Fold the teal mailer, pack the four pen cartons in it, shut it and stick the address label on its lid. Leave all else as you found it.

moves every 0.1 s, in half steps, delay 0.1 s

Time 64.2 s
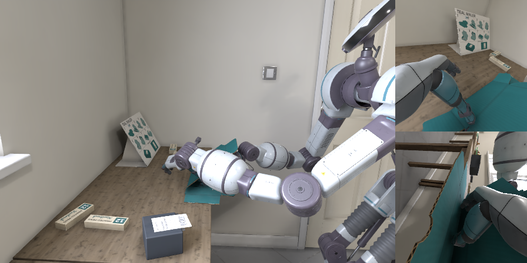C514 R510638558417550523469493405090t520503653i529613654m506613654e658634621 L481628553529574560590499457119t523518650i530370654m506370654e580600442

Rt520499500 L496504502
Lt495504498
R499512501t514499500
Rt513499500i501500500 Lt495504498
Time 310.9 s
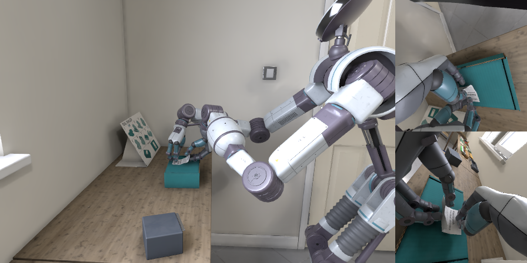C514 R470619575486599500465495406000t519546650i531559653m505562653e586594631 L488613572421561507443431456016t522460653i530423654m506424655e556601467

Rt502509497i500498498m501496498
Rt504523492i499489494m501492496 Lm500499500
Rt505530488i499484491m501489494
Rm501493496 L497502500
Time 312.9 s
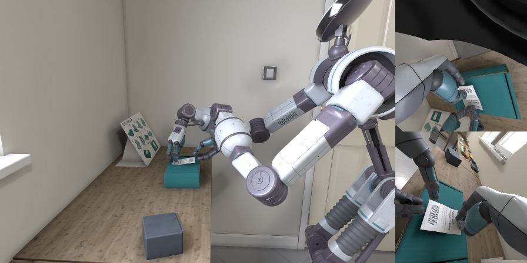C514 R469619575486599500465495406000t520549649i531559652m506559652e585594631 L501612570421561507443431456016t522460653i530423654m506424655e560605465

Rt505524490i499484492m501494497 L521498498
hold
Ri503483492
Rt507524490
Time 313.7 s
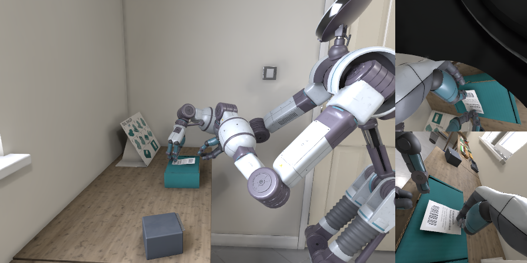C514 R470619575486599500465495406000t517550649i526560652m506559652e586594631 L505610569421561508442430457016t522460653i530423654m506424655e561605462

R513510501t503500500i504499500m500502501 L512488435502520504500
R524510501t501492502i501504502m499504502 L513486427502522504500
R530510501t501491502i501506502m499504502 L515486429500522506500e521490410
R534510502 L513484430502522507500e524486413
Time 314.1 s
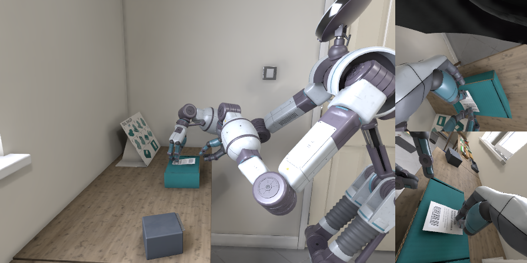C514 R472619575486599500465495406000t519547650i531560653m506561653e587595632 L507608558421559518439429463016t522460653i530423654m506424655e562603449

R535512500t501502500i500501501m500499500 L515486432500522506500e526482412
R535512500t503518495i499490496m501494497 L512486435502522504500e523478414
R535512500t504530488i498482491m501490494 L511488442502518504500
R534512502t504527488i498483491m501491495 L506494459500512503500
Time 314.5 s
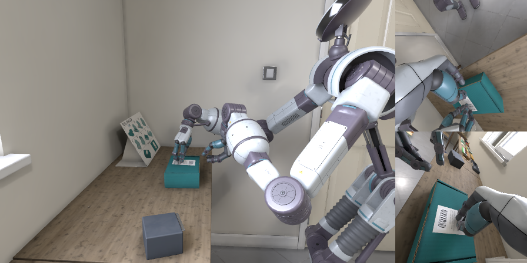C514 R478619575486599500465495406000t521546650i531560653m505562654e592598635 L510604545422555531437427473016t522460653i530423654m506424655e567600431

R534510502 L502496480
R534510502t506524490i501482491 L500500497500502500500
R534512502
R533510500t506523490i501483491
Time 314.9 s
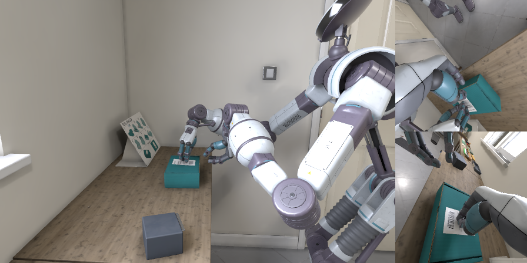C514 R485620575486599500465495406000t519550649i528560653m505559652e597600638 L512604540423554535437426476016t522460653i530423654m506424655e570598424

R533512500t504517493i501487494m501497498
R525512499t503510496i501492496m500499499
Rt502502499i501497499m500501501
R504508501t501495501i497504502m500503502
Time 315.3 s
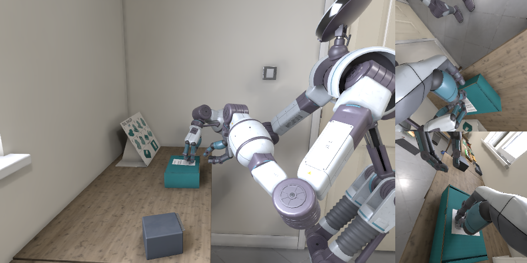C514 R491620575486599500465495406000t519551649i533558652m505560652e602602640 L512603540423554536437426476016t522460653i530423654m506424655e570598424

Rt501490502i500508503m500505502
R497510500m500504502
R497508500
R497502500t501495501i501511503m500505501
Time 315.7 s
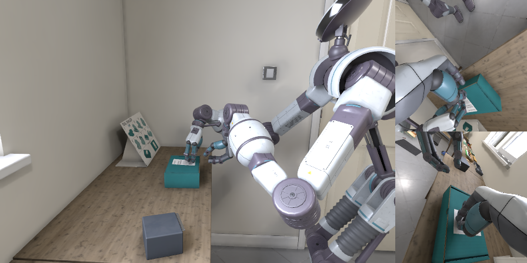C514 R491620575486599500465495406000t519543651i531559652m505564654e602602640 L512603540423554535437426476016t522460653i530423654m506424655e569598424

R497496500t501491502i501518504m500514501
R497496500t500490502i502523503m500515500
R497498500t500492501i501518501m500515499
R497500500i500515499m500509500
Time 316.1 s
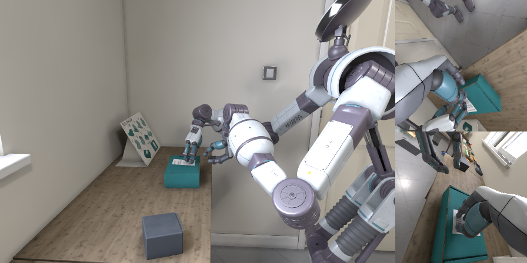C514 R491619575486599500465495406020t520535652i532574655m505576655e601601640 L511604540423554535437426476016t522460653i530423654m506424655e569598424

R497500500t501499500i497509498m500505500 L500500500
Ri498502499
R499500501
R499504501i500497501
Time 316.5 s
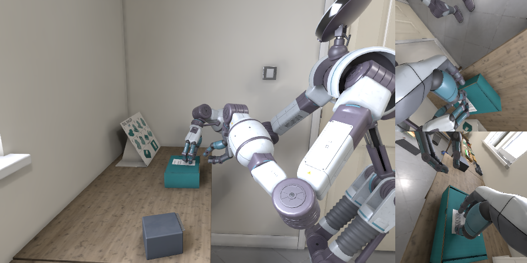C514 R491619575486599500465495406035t521531653i530588654m505584655e601601640 L511603540423554535437426476016t522460653i530423654m506424655e569598424

R499508501t501501501i500497501
R500512500
R497514500
R486516500
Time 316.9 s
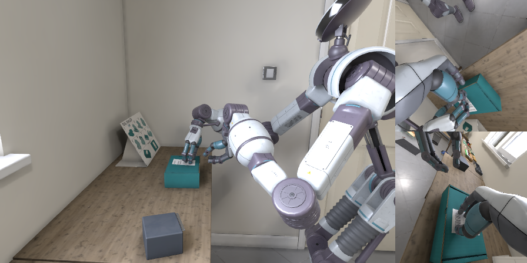C514 R490619576486599501465496406032t521532653i530584655m505584655e601601640 L512603540423554535437426476016t522460653i530423654m506424655e569598424

R473514499
R463514498
R459514500t497501500
R458514501t496501500
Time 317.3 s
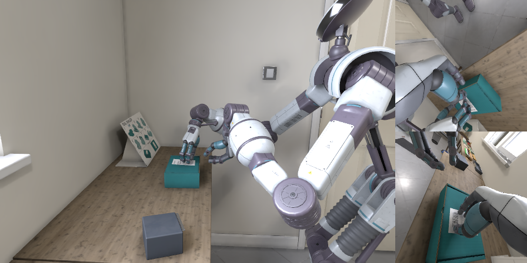C514 R487619575487599501465496406033t525531654i530584655m505584655e598600639 L512603540423554535437426476016t522460653i530423654m506424655e570598424

R459514503t495501500
R459514503t494501500
R459514503
R460512501t494501500
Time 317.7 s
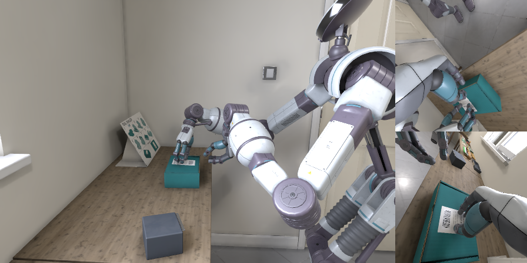C514 R478619575487599501465497406032t524532653i530584655m505584655e591596635 L512603540423554535437426476016t522460653i530423654m506424655e569598424

R459512500
R460512501t495500500
R465512502i499501500
R476512502
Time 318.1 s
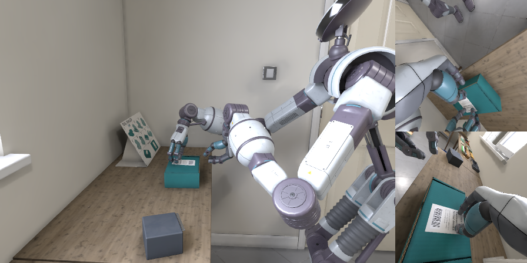C514 R472619575487599501465496406031t521533653i530583655m505584655e587594633 L512603540423554535437426476016t522460653i530423654m506424655e569598424

hold
hold
Rt498499500
hold
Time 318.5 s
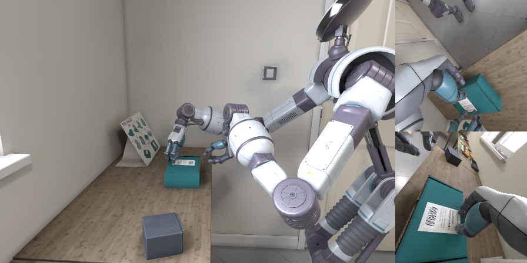C514 R469619575487599501465496406031t519533653i529584655m505584655e585593632 L512603540423554535437426476016t522460653i530423654m506424655e569598424

R499506501t499496500i501502500m500502500 L497500494t500504500i500496500m500496500
R499492501t500491500i501506500m500506500 L494494486t500508500i500493500m500492500
R500474503t500486499i500509500m500509500 L491488475t500510500i500490500m500489500
R502454504t502486500i500511500m500511500 L490484466t500511500i500489500m500489500
R507444510t502489500i500511500m500511500 L490480458t500511500i500489500m500489500
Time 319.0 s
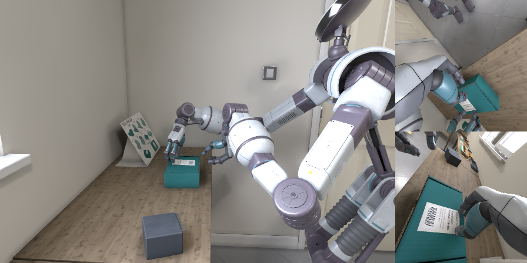C514 R469616576486599501465496406048t519523653i530591655m505591655e584592633 L510602536423554535437426476033t521469653i530415654m506415655e570595420

R516440521t502494501 L487476449t500510500i500491500m500491500
R524440533t501498500 L484472444
R528438540 L483472440e513472454
R531438543 L484472441t500501500e514474456
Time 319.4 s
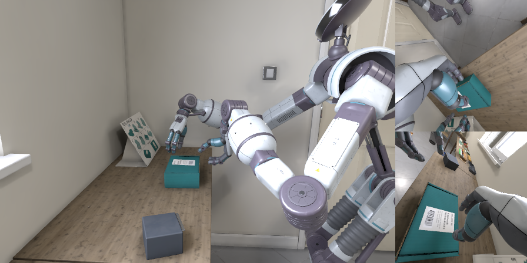C514 R472605579486599501465495406065t521515653i530600655m505600655e584590636 L508597527423554535437426476053t521479653i530405654m506405655e571591413

R532438544 L484472441e516472457
R531442540 L486474448
R527448536 L487478455
R522462529 L490486464
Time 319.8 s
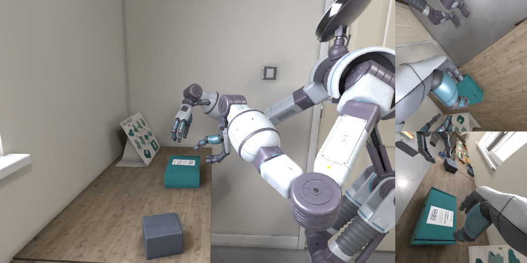C514 R478592588486599500465495406065t521515653i530600655m505601655e587586644 L505591516423554536437426476055t521480653i530405654m506404655e574585404

R516470524 L491488472
R509480514 L494492483
R503490506 L497496492
hold
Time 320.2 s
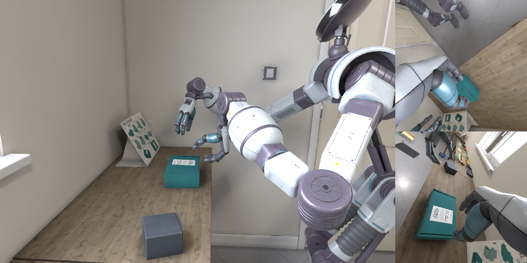C514 R482585593486599500465495406065t521515653i530600655m505601655e588584647 L503589510424554536437426476055t521480653i530405654m506404655e576582400

hold
R500502500
hold
hold
L501500501
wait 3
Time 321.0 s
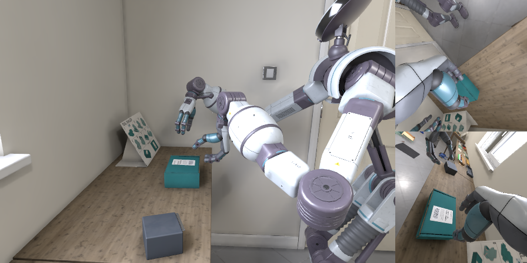C514 R482585593486599500465496406065t521515653i530600655m505601655e588584648 L504589510424554535437426476055t521480653i530405654m506404655e576582400

hold
L501500499
hold
hold
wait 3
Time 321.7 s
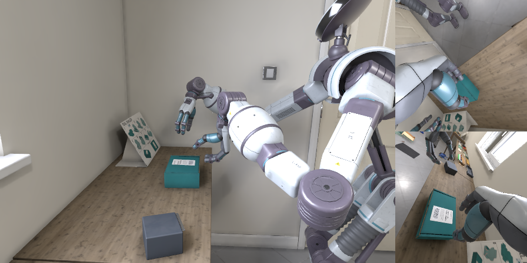C514 R482585593486599500465496406065t521515653i530600655m505601655e588584648 L504589510423554535437426476055t521480653i530405654m506404655e576582399

hold
hold
hold
hold
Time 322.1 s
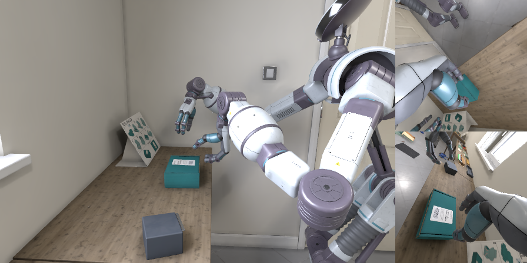C514 R482585593486599500465495406065t521515653i530600655m505601655e588584648 L504589510424554535437426476055t521480653i530405654m506404655e576582399

done
